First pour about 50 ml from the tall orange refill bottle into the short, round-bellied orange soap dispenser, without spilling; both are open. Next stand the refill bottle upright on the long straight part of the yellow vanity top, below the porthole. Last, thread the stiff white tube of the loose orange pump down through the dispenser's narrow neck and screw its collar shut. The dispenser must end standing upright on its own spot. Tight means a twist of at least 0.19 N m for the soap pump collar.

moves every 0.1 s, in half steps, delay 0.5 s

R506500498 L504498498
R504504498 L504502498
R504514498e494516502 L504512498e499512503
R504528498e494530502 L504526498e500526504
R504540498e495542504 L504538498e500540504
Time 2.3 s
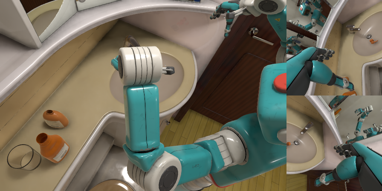C560 R570585362500600500469500595063t510492581i514569582m503570583r492570580l481569568e617581333 L506593318500600500531500405063t510508581i514431582m503430583r492430580l481431568e521594265

R504550498e502546510 L504548498e496548502
R506556498e507548517 L502556499e494554501
R506550498e503548512 L504550498e494550502
R506544498e496546506 L504542498e498544505
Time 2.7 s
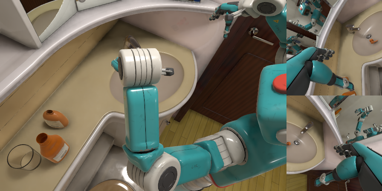C560 R570588362500600500469500595063t510492581i514569582m503570583r492570580l481569568e617584333 L506596318500600499531499405063t510508581i514431582m503430583r492430580l481431568e521597265

R504542498e494546502 L504540498e499542507
R504544498e495546504 L504542498e498544505
R503546497e499546507 L504546498e497546503
R505544496e499544507 L504544498e497546503
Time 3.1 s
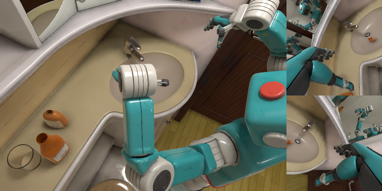C560 R570599363500600500469500595063t510492581i514569582m503570583r492570580l481569568e619594336 L506606319500600499531499405063t510508581i514431582m503430583r492430580l481431568e520608265

R506542498e495544504 L504540498e498544505
R504542498e495546504 L503540497e499544507
R504542498e495546504 L503542497e498546505
R503542497e496546506 L503542497e498546505
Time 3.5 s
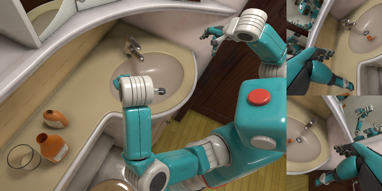C560 R570608363500600500469500595063t510492581i514569582m503570583r492570580l481569568e619603337 L506616319500600500531500405063t510508581i514431582m503430583r492430580l481431568e520617265

R505540496e495544504 L506538498e498542505
R505530496e490542498 L505530496e503534507
R505518496e489530496 L505518496e505522507
hold
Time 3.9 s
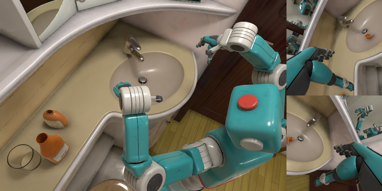C560 R570617363500600500469500595063t510492581i514569582m503570583r492570580l481569568e619612338 L506625319500600500531499405063t510508581i514431582m503430583r492430580l481431568e520627266

hold
hold
R504500498
hold
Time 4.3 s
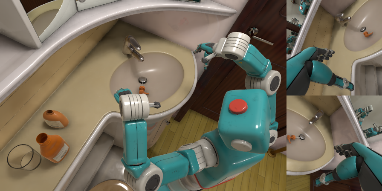C560 R570624362500600500469500595063t510492581i514569582m503570583r492570580l481569568e618620338 L506631318500600500531499405063t510508581i514431582m503430583r492430580l481431568e520634267

E499499
E491486
E475462
E459437
E453427
E461440
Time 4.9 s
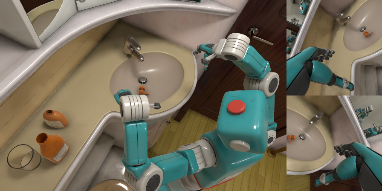C560 R570624362500600500469500595063t510492581i514569582m503570583r492570580l481569568e618620338 L506631318500600500531499405063t510508581i514431582m503430583r492430580l481431568e520634267

hold
hold
hold
hold
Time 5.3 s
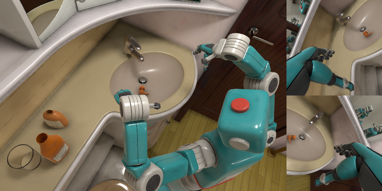C560 R570624362500600500469500595063t510492581i514569582m503570583r492570580l481569568e618620338 L506631318500600500531499405063t510508581i514431582m503430583r492430580l481431568e520634267

hold
hold
hold
R499504498497502502500 L496500491503496500500
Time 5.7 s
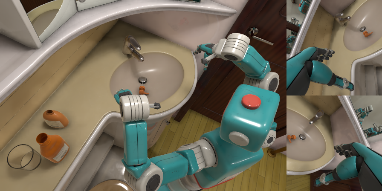C560 R570624362500600500469500595063t510492581i514569582m503570583r492570580l481569568e618620338 L506631318500600500531499405063t510508581i514431582m503430583r492430580l481431568e520634267

R493510497492504506500 L488500484506492498500
R483518497485508511500e487506499 L474500472513484493500
R475524496478510514500e484506499 L465502461516478491500
R468530496473514517500e480510500 L458504452520472490500
R466532497470516519500e478514504 L454504450522470489500
R466534497470516519500e479518508 L452502448522470489500
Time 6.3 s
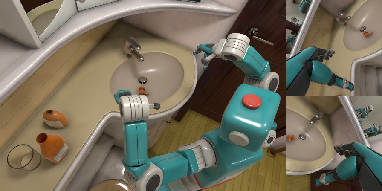C560 R569624362499600498470501595063t510492581i514569582m503570583r492570580l481569568e618620338 L505631317500600501533501406063t510508581i514431582m503430583r492430580l481431568e520636266

R466534497471516521500e479522512 L451502446521468488500e495528489
R465534496471514521500 L453504445522468489500e499520486
R465534496470514519500 L453504445522468489500e503516483
R465534496470516519500 L451504446522470489500e504510485
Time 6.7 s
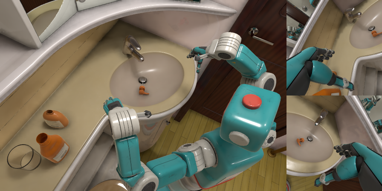C560 R563629361488598482477514596063t510492581i514569582m503570583r492570580l481569568e614622338 L497632310506599514549509413063t510508581i514431582m503430583r492430580l481431568e517643263

R465536496470516519500 L451504446522470489500
R466536495470516519500 L452504448522468489500
R466534495471516521500 L454506450522468489500
R466534495471516521500 L454514454522468489500
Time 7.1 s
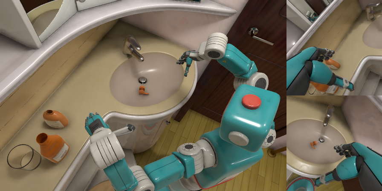C560 R554636361472589464484532593063t510492581i514569582m503570583r492570580l481569568e611626341 L486633299509595531568517429063t510508581i514431582m503430583r492430580l481431568e516648260

R465536493470514519500 L453522460522468489500
R464536494470514519500 L453534470522468489500
R464536494470516519500 L454542477522470489500e491536504
R466536495470516519500 L454546484520470490500e498536494
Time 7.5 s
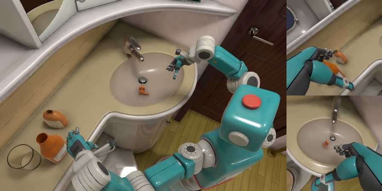C560 R545643360455574450489551586063t510492581i514569582m503570583r492570580l481569568e609632345 L476634289508587548584520449063t510508581i514431582m503430583r492430580l481431568e517650258

R465534493471516521500 L455550483522468489500e504532482
R465534493471516521500 L454552484522468489500
R465536493470514519500 L454554484522470489500
R465536493470514519500 L455552486522470489500
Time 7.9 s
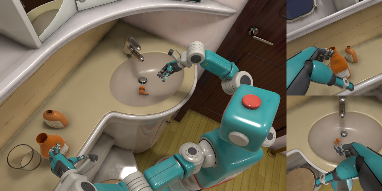C560 R537650359440555442489566574063t510492581i514569582m503570583r492570580l481569568e607638348 L465639282503578562594519472063t510508581i514431582m503430583r492430580l481431568e515655259

R465536493470516519500 L455552486522468489500
R465536493470516519500 L458548486519470489500
R464534491470516519500 L463542487517474490500
R467532492473514517500 L473530490514480492500
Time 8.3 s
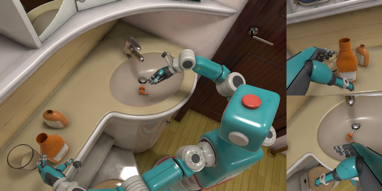C560 R528657358427532440486579559063t510492581i514569582m503570583r492570580l481569568e606646351 L454650279493568573599514497063t510508581i514431582m503430583r492430580l481431568e517662256

R473528493477512516500 L485518493509488496500
R481522494482510513500 L495508496504494499500
R489514495487508509500
R498506494
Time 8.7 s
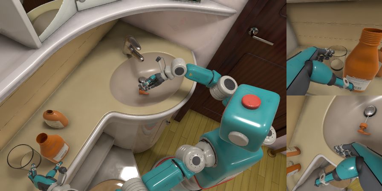C560 R519664357418508444479588542063t510492581i514569582m503570583r492570580l481569568e602655351 L444660276482557580598504519063t510508581i514431582m503430583r492430580l481431568e517664256

hold
hold
hold
hold
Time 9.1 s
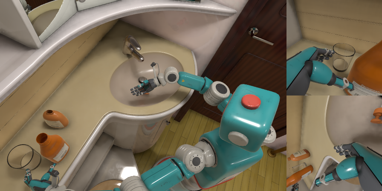C560 R513669357413491451473592530063t510492581i514569582m503570583r492570580l481569568e599661349 L440664275477553582596500527063t510508581i514431582m503430583r492430580l481431568e516665257

hold
L507496500
L508496501
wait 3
L507500503
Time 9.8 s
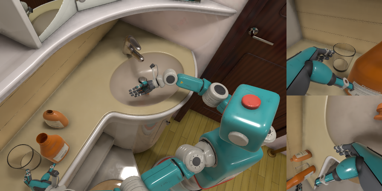C560 R512670357413489452472592529063t510492581i514569582m503570583r492570580l481569568e599661348 L440664275477553582596500527063t510508581i514431582m503430583r492430580l481431568e516665257

L507504510500498500500
L510510517500496500500
L510516525502494499500
L512520531502494499500
L512520533
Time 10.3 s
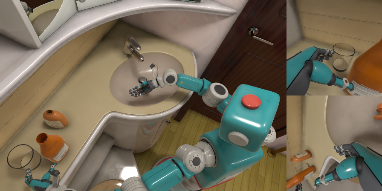C560 R512670357413489452472592529063t510492581i514569582m503570583r492570580l481569568e599661348 L441664276477553581596500527063t510508581i514431582m503430583r492430580l481431568e517666256

L511518532500502500500
L510516527500510500500
L506512523500520500500
L504508519500528500500
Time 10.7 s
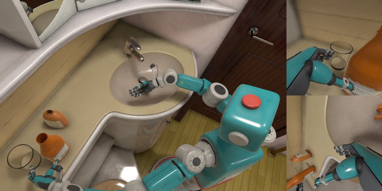C560 R512670357413489452472592529063t510492581i514569582m503570583r492570580l481569568e599661348 L442667280474553581595500531063t510508581i514431582m503430583r492430580l481431568e519669253

L503504518500532500500
L502504516500534500500
L503504515500532500500
L505506516500530500500
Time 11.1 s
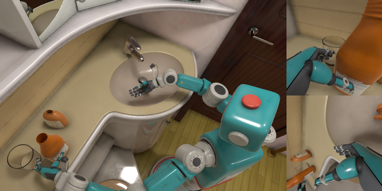C560 R512670357413489452472592529063t510492581i514569582m503570583r492570580l481569568e599661348 L444671286477553582596500527063t510508581i514431582m503430583r492430580l481431568e519670254

L506510518502524499500
L507500507501512502500e481456558
L508490494e493472535
L510490490500500503500
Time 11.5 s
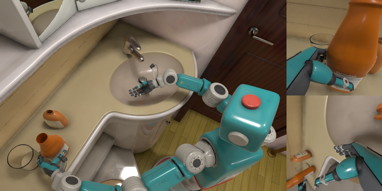C560 R512670356413489452472592529063t510492581i514569582m503570583r492570580l481569568e599661349 L444672290497553585600499504063t510508581i514430582m503430583r492430580l481431568e514667261

Li500501500
hold
hold
hold
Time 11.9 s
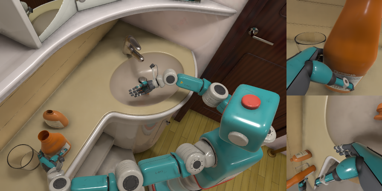C560 R512670357413489452472592529063t510492581i514569582m503570583r492570580l481569568e599661349 L444673293509552585600500490063t510508581i514430582m503430583r492430580l481431568e511658272

hold
L509496499499500498500
hold
L509496499
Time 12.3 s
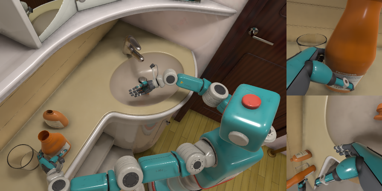C560 R512670357413489452472592529063t510492581i514569582m503570583r492570580l481569568e599661348 L444673292508552585600500490063t510508581i514431582m503430583r492430580l481431568e511658272

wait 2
Lt500498501i500503501m500502500r500503500l500502501
Lt500488501i500511501m500513500r500512500l500510504
Lt500480501i500513502m500517500r500516501l499511504
Li500512500r500513500l500511503
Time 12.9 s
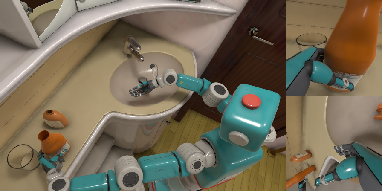C560 R512670357413489452472592529063t510492581i514569582m503570583r492570580l481569568e599661348 L444673292509553584600499490063t510508581i514431582m503430583r492430580l481431568e511658272

Lt500484498i500515499m500513499r500510499l501508501
Lt501475494i500516498m500517497r500513498
Lt500472494i500517497m501520495r501515496
Lt499471494i500518496m501520494r501516496
Lt497471494i500519495m501521493r501516496
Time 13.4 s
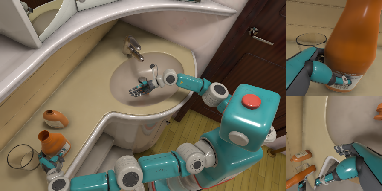C560 R512670357413489452472592529063t510492581i514569582m503570583r492570580l481569568e599661348 L444673292509553584600499490048t510499583i514440583m503441583r492441581l481441572e511658272

Li499520495r501515497
hold
hold
hold
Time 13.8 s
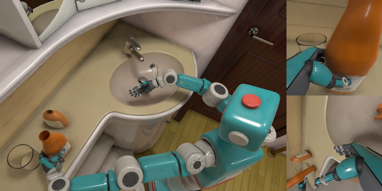C560 R512670357413489452472592529063t510492581i514569582m503570583r492570580l481569568e599661348 L444673292509553584600500490044t510500582i514446583m503446583r491447580l482448572e511658272

L513490498502502499500e505518479
L516482495
L524470492498498501500
L529462492495496504500
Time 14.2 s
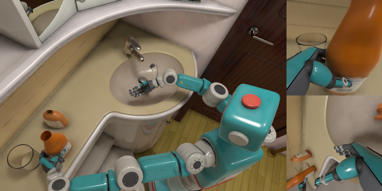C560 R512670357413489452472592529063t510492581i514569582m503570583r492570580l481569568e599661349 L444673292509553584600500490043t509503582i514450582m503450582r491451580l482448572e511658272

L527458493492492506500
L518460497486488508500
L510468500479482512500
L504474502476478515500
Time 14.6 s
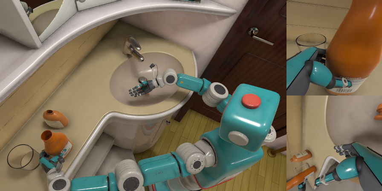C560 R512670357413489452472592529063t510492581i514569582m503570583r492570580l481569568e599661349 L445672292510553585599499489043t509503582i514450582m503450582r491451580l482448572e512663265

L500476503473476514500
L498478504473474514500
L498478504472474516500
L500478503472476516500
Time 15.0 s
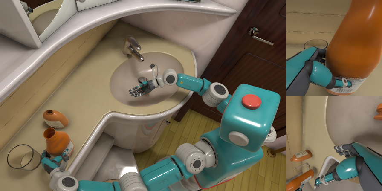C560 R512670357413489452472592529063t510492581i514569582m503570583r492570580l481569568e599661349 L448664291501560580600503497043t509503582i514450582m503450582r491451580l482448572e515666259

L500480503473476514500
L497480502473476514500
L497482502473474514500
L498486504472474516500
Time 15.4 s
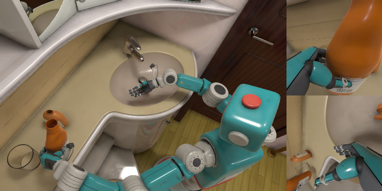C560 R512670357413489452472592529063t510492581i514569582m503570583r492570580l481569568e599661348 L447661291480573565598515513043t509503582i514450582m503450582r491451580l482448572e516665257

L500492503472476516500
L500496500472476516500
L502500499473474514500
L500502500473474514500
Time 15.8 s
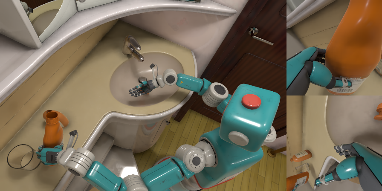C560 R512670357413489452472592529063t510492581i514569582m503570583r492570580l481569568e599661348 L445657291462581544592529526043t509503582i514450582m503450582r491451580l482448572e515663259

L500502500473476514500
L500504500472476516500
L499504498472474516500
L499504498473474514500
